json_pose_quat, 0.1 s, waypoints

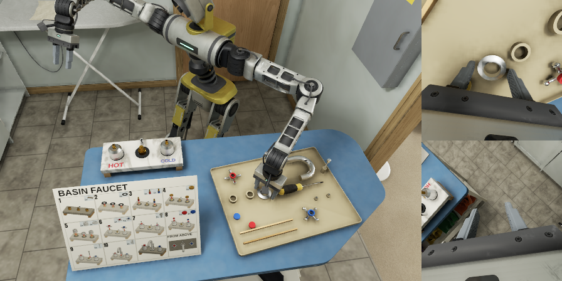R 498 -318 297, 46 12 -88, 24 -97 0, 52. L 288 566 25, 0 0 -100, 5 -100 0, 65. Base. Camera 922 748 1040, -52 -38 -76, -63 77 5
{"right": {"position": [0.498, -0.318, 0.297], "rotation": [0.032, -0.962, -0.117, -0.245], "gripper": 0.052}, "left": {"position": [0.288, 0.566, 0.025], "rotation": [0.001, -1.000, -0.023, -0.001], "gripper": 0.065}, "base": [0.000, 0.000, 0.000]}

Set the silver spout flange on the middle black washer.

{"right": {"position": [0.498, -0.319, 0.297], "rotation": [0.033, -0.961, -0.122, -0.245]}, "left": {"position": [0.288, 0.566, 0.018], "rotation": [0.001, -1.000, -0.023, -0.002]}}
